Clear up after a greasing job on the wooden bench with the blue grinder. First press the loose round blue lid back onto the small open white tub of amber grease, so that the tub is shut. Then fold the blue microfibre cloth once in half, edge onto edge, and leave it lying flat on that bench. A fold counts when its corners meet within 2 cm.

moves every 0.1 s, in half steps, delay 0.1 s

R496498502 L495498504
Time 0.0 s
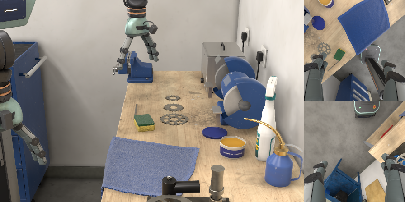C521 R430606431500600500573500569126t500425646i512574647m488574647e376568488 L490598591500600500427500431126t500575645i512426647m488426647e478532670

hold
L493498499497498503500
L487500495494496507500
L479504488492494510500
L472506482488492517500e498510501
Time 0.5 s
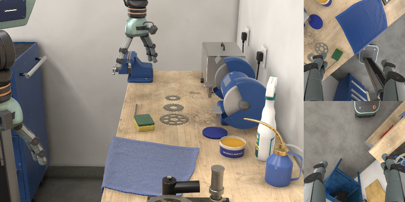C521 R430606432500600500573500569126t500425646i512574647m488574647e376568488 L488599589495600497429494430126t500575645i512426647m488426647e478534670

L466506474483490521500e498508501
L464504468481486526500e495510502
L460502461476482530500e496520502
L458496455474478534500e496524502
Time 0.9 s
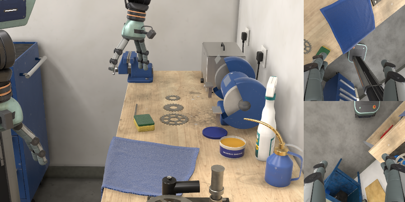C521 R430606432500600500573500569126t500425646i512574647m488574647e376568488 L480601582478596482439472425126t500575645i512426647m488426647e477536670

L456490447472472539500e495528502
L463484442471468542500e493530503
L472478438470464544500
L481468434467458548500
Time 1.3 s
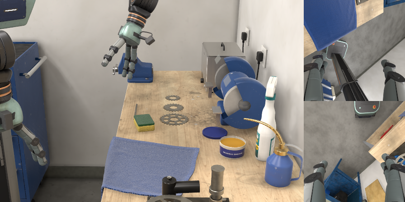C521 R430606432500600500573500569126t500425646i512574647m488574647e376568488 L473598570460583460465446424126t500575645i512426647m488426647e476539670

L494462434466454551500
R496498500 L513458437467448554500
L535458440470442555500
L554460449471438557500
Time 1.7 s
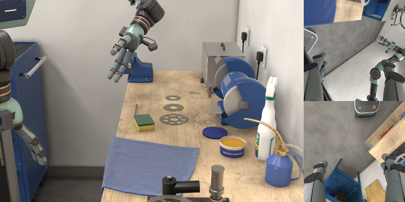C521 R430606431500600500573500569126t500425646i512574647m488574647e376568488 L476589554456549425523425438126t500575645i512426647m488426647e473547672

L574468460474434560500
L593480473478430563500
L607496489481428564500
L616514509484426562500
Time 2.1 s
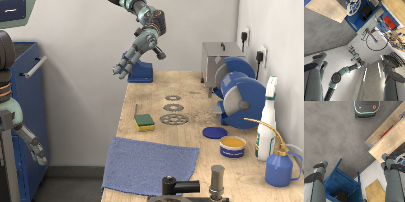C521 R430606431500600500573500569126t500425646i512574647m488574647e376568488 L493584547479523405571437469126t500575645i512426647m488426647e470553672

L625534529489422562500
L625552544494422560500
L616564557501426555500
L604570569507430549500
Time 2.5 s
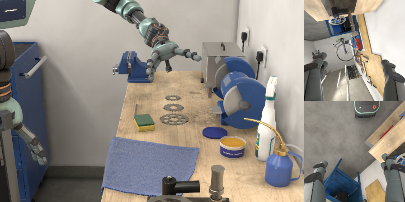C521 R430606432500600500573500569126t500425646i512574647m488574647e376568488 L524595555530519407594479526126t500575645i512426647m488426647e464560674

L586574579510434546500
L568580588512436545500
L551584593515440542500
L536584598516444541500
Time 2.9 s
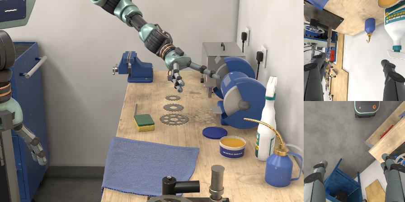C521 R430606431500600500573500569126t500425646i512574647m488574647e376568488 L539611570556538427579502562126t500575645i512426647m488426647e463561674

L520580597516448539500
L505576594515450537500
L493570591515454537500
L484562582515460533500
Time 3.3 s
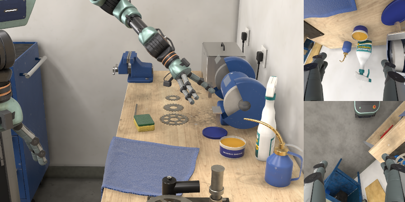C521 R430606432500600500573500569126t500425646i512574647m488574647e376568487 L543631593564564458545513589126t500575645i512426647m488426647e462560676

L478556578514464531500
L474548569512468527500
L474538558513472523500
L473532547512478521500
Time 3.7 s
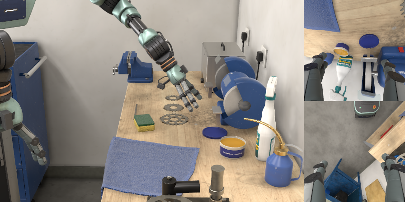C521 R430606432500600500573500569126t500425646i512574647m488574647e376568487 L540641607558578478522511597126t500575645i512426647m488426647e462560676

L474524540508482518500
L479516531506486513500
L486510522506490508500
L490504511
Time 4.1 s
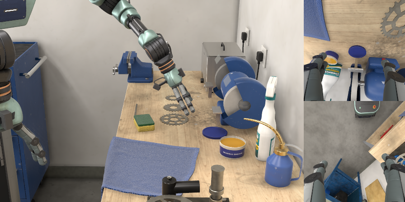C521 R430606431500600500573500569126t500425646i512574647m488574647e376568487 L535647615550586489509507599126t500575645i512426647m488426647e461560677

hold
L496496502500500500500
hold
hold
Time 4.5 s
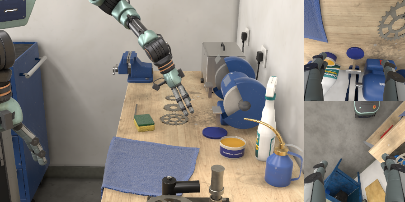C521 R430606431500600500573500569126t500425646i512574647m488574647e376568487 L535647616549586491508507599126t500575645i512426647m488426647e461561676

hold
hold
L494494501
hold
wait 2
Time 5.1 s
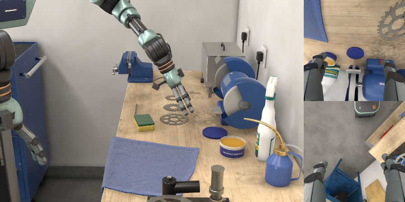C521 R430606431500600500573500569126t500425646i512574647m488574647e376568487 L534647616549586491508507599126t500575645i512426647m488426647e461560677

R496502502 L496500502
R496516502e502514499 L496512502e499520498
R496532500e502530499 L496530500e499538498
R496542500e501542497 L497540499e499548498
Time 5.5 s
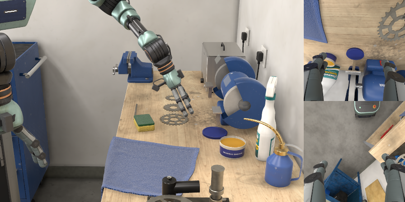C521 R430609432500600500573500569126t500425646i512574647m488574647e376569488 L534649616549586491508506599126t500575645i512426647m488426647e461561677

R497538499e501540497 L497536499e502544499
R498528501e502528499 L498526501e502532499
Re502512499 Le500516500
L496500502
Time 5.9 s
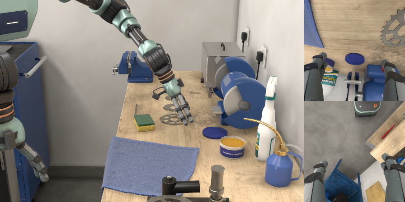C521 R430616432500600500573500569126t500425646i512574647m488574647e376577488 L535657615549586491508507599126t500575645i512426647m488426647e461569677

hold
R496500500
hold
L502498499t500495500i500505500m500505500
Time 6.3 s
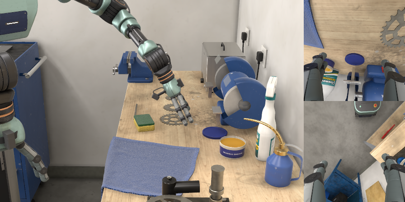C521 R430616432500600500573500569126t500425646i512574647m488574647e376577488 L534657616549586490508507599126t500575645i512426647m488426647e461570677

L519504498
L538514496t500495500i500505500m500505500
L559524495t500496500i500504500m500504500
L572530494t500496500i500505500m500505500
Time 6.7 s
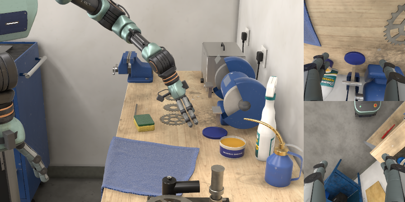C521 R430616431500600500573500569126t500425646i512574647m488574647e376577487 L540659615549587491508507599121t500570646i512432647m488432647e460576674

L574534493
L566534494t500499500i500499500m500499500
L549528497t500496501i500504501m500504501
L535522500t500499500i500501500m500501500
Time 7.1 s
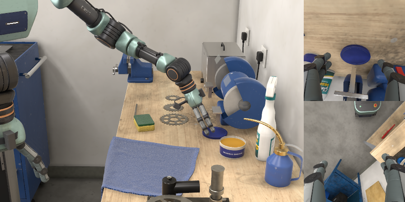C521 R430616431500600500573500569126t500425646i512574647m488574647e376577487 L555667614549587490508507599114t500566646i512435647m488435647e460590659

L525518502t500496501i500504501m500504501
L516518502t500491502i500508501m500508501
L509518500t500498500i500501500m500501500
L502514499t500503499i500497499m500497499
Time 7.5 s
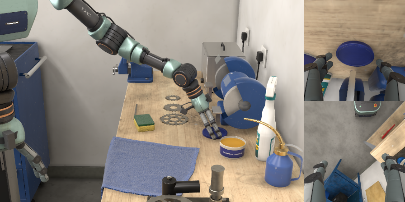C521 R430616431500600500573500569126t500425646i512574647m488574647e376578488 L561671613549586490508507599103t500561647i512441648m488441648e463594650

L497512499
Lt500505498
hold
Lt500504499
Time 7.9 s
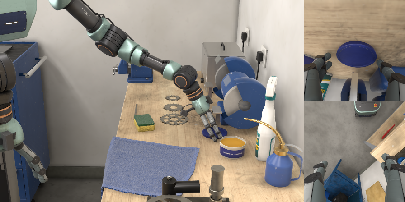C521 R429616431500600500573500569126t500425646i512574647m488574647e376577487 L561672612550586491508505600110t500564646i512436647m488436647e463595648

L497506508t500494500i500504500m500504500
L501504508t500487501i500511500m500511500
L505502506i500511500m500511500
Li500511500m500511500
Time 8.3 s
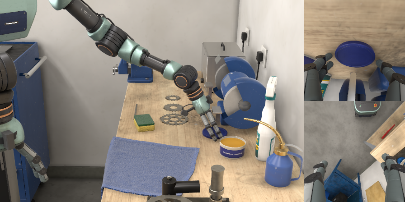C521 R429616431500600500573500569126t500425646i512574647m488574647e376577488 L561672613550586492508505600101t500560645i512441647m488443647e463595648

Li500510500m500509500
L497502499t500494500i500505500m500504500
Lt500505500i500499500m500504500
Lt500500501i500502501m500501500
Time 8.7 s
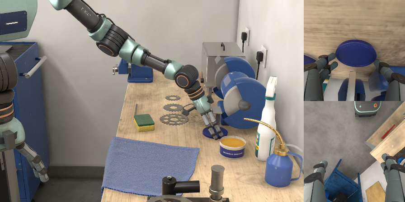C521 R430616431500600500573500569126t500425646i512574647m488574647e376577487 L562672613550586491508506600089t500556645i512448646m488452647e464595647

Lt500498501i500503500m500502500
L497502503t500494500i500507500m500504500
Li500507500
Lt500493500i500507500m500504500
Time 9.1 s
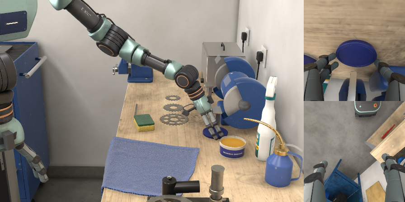C521 R429616431500600500573500569126t500425646i512574647m488574647e376577487 L562672613550586491508506600088t500557646i512449647m488454647e464595647

Li500508500m500503500
L495500502t500493501
L489490500i500508500
L479482498
L461478496
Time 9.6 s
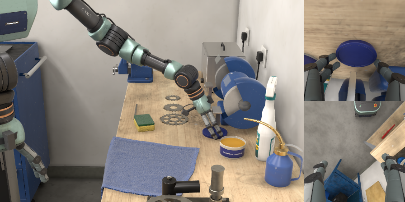C521 R430616431500600500573500569126t500425646i512574647m488574647e376577487 L561672613549586491508506600086t500556645i512449646m488457647e463594648

L441480491
L425476484
L425470470
L446452450
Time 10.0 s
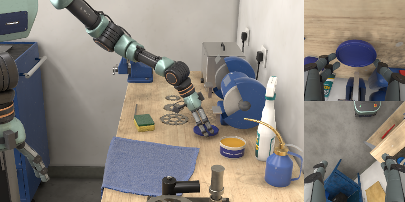C521 R430616432500600500573500569126t500425646i512574647m488574647e376578488 L551668611550586491508506600085t500556646i512449646m488458647e458592658

L474436428
L505438414
L529454408
L548472408
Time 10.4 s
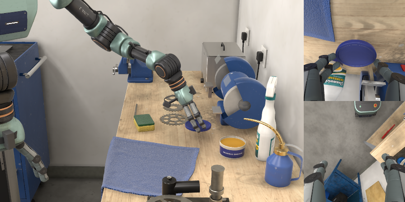C521 R430616432500600500573500569126t500425646i512574647m488574647e376577487 L545657598550586491508506600085t500556646i512449646m488458647e458594657

L562482413
L576490430
L582496449
L572498470
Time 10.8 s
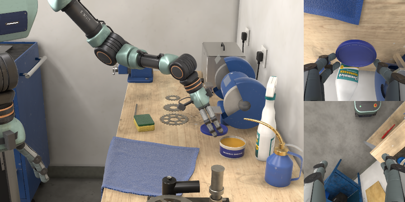C521 R430616431500600500573500569126t500425646i512574647m488574647e376578488 L558653580549587491508507599085t500556646i512449646m488458647e464599632

L555498482
L528498494
hold
hold
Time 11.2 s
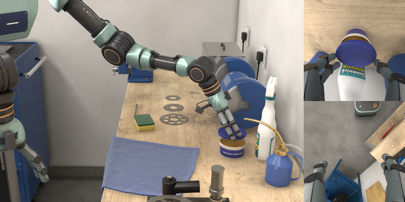C521 R430616431500600500573500569126t500425646i512574647m488574647e376578488 L570654575549587490508506599085t500556646i512449646m488458647e471594619

hold
hold
hold
L498498501
hold
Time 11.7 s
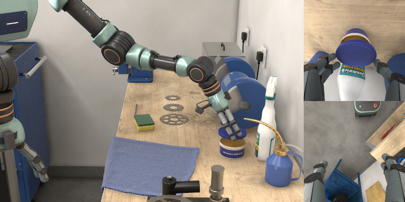C521 R430616431500600500573500569126t500425646i512574647m488574647e376578488 L570654575549586490508507599085t500556646i512449646m488458647e471594619

hold
L496498502
L495506498500500496500
L491514495500500489500
L489520496499500487500
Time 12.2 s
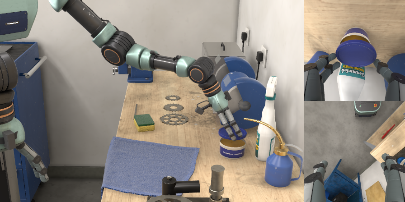C521 R430616431500600500573500569126t500425646i512574647m488574647e376578488 L570654575550586491508506599085t500556646i512449646m488458647e471595619

L488520499500500489500
L491516500501500493500
L494512501
L498506501
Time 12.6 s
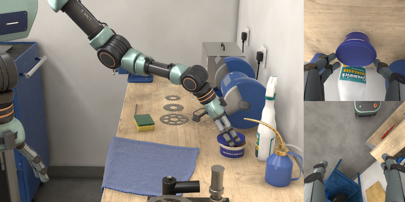C521 R430616431500600500573500569126t500425646i512574647m488574647e376578488 L569659574556582490508506599085t500556646i512449646m488458647e467598619

L500502500
L503500501
R496498502 L504498500
L504498500499500503500
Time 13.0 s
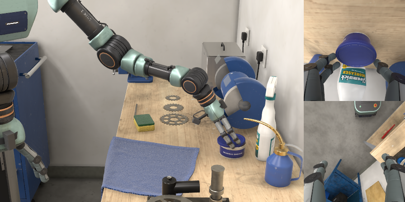C521 R430616431500600500573500569126t500425646i512574647m488574647e376578488 L570660574557582491508506600085t500556646i512449646m488458647e468597618

L504498500498500505500
L505500502500500509500
L505502502500500511500
L501504502501500508500
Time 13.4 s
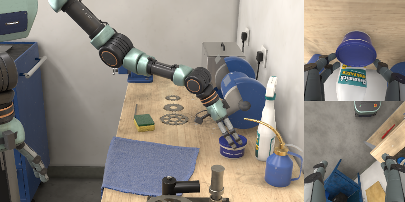C521 R430616431500600500573500569126t500425646i512574647m488574647e376578488 L571661574554584490508507599085t500556646i512449646m488458647e470595616

L498504501501500506500
hold
hold
hold
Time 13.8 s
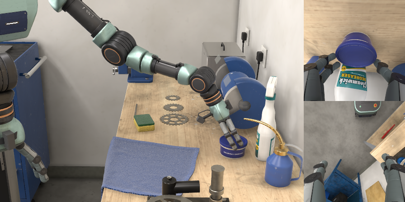C521 R430616431500600500573500569126t500425646i512574647m488574647e376578488 L571662574549586491508506599085t500556646i512449646m488458647e472593614

Lt500495500i500506500m500501500
Lt500498500i500502500
Lt500501500i500499500m500499500
Lt500502500i500498500m500497500
Lt500504500i500497500m500495500
L496498502t500505500i500496500m500494500
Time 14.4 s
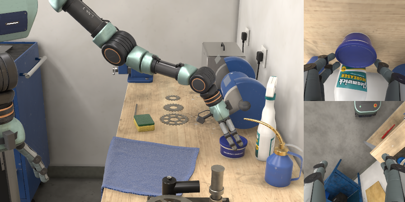C521 R430616431500600500573500569126t500425646i512574647m488574647e376578488 L571662574549587491508506599088t500557645i512447646m488457647e472593613

Lt500508500i500491500m500483500
Lt500504500i500494500
Lt500501500
Li500499500
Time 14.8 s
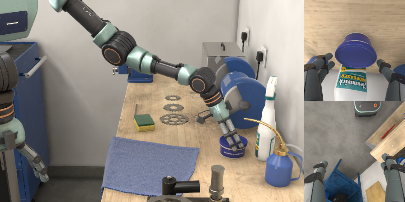C521 R430616431500600500573500569126t500425646i512574647m488574647e376578488 L571662574549586490508507599106t500564645i512440646m488442647e472593614

hold
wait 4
L496494502
L496492502
L496486502
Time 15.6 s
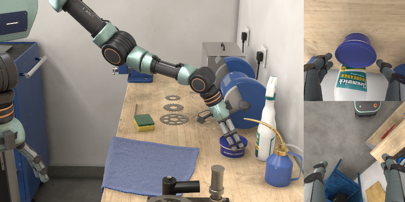C521 R430616431500600500573500569126t500425646i512574647m488574647e376578488 L571662574549586490508507599106t500562645i512439646m488439647e472593614

L497478499
L497470499
L496470502
L496480502
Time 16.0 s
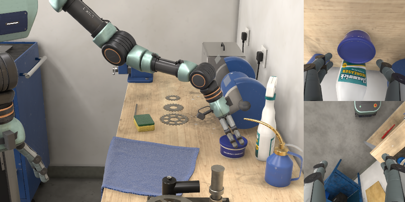C521 R430616431500600500573500569126t500425646i512574647m488574647e376578488 L571658574549586490508507599106t500562645i512439646m488439647e472593615

hold
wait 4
L497496499
hold
hold
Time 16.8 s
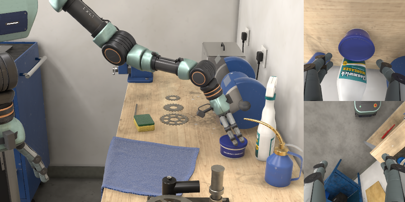C521 R430616431500600500573500569126t500425646i512574647m488574647e376578488 L572656574549586490508507599106t500562645i512439646m488439647e472593616

hold
L496496502t500490500i500509500m500507500
L496496502497500499500t500487500i500513500m500511500
L495498504t500488500i500513500m500511500
L495498504497502499500t500493500i500513500m500511500
L497498503i500513500m500511500
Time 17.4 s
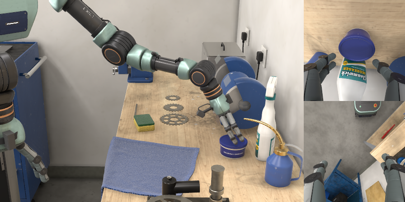C521 R430616431500600500573500569126t500425646i512574647m488574647e376578488 L571656574550586489508508599085t500551646i512450646m488448647e472594617

L497498503498502501500t500497500i500512500m500511500
Lt500494500i500505500m500511500
L497498503498500501500t500492500i500505500m500505500
L496502502t500491500m500505500
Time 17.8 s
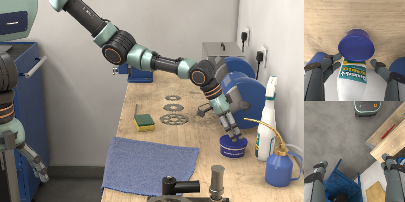C521 R430616431500600500573500569126t500425646i512574647m488574647e376578488 L571657574549586488509509599069t500547646i512462646m488460647e472594618

L496504502t500500499i500502500m500502500
L496506500t500496500i500506500m500508499
L496506502t500497500i500501500m500501500
L496508502t500494500i500503500m500503499
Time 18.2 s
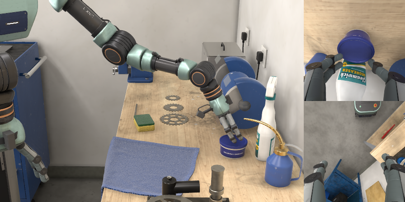C521 R430616431500600500573500569126t500425646i512574647m488574647e376578488 L571658575549586487509510599059t500542645i512465646m488465647e472594617

L498510501t500487498i500507499m500507499
L496514500t500497500i500498500m500498500
L495520498
L495524498i500495501
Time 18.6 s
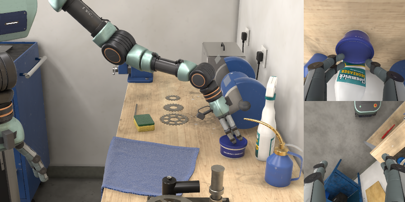C521 R429616432500600500573500569126t500425646i512574647m488574647e376578488 L572659575550586488509509599048t500534645i512469646m488470646e472593616

L495530498i500494501
Lt500502501i500493501
Li500492502
Li500491502
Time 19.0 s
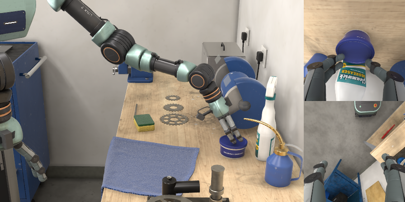C521 R429616432500600500573500569126t500425646i512574647m488574647e376577487 L572659575551585488509509599051t500535645i512469645m488465647e472593615

Lt500502502i500490503
L494530501
L494534501i500489503
L494542501t500503501i500488503
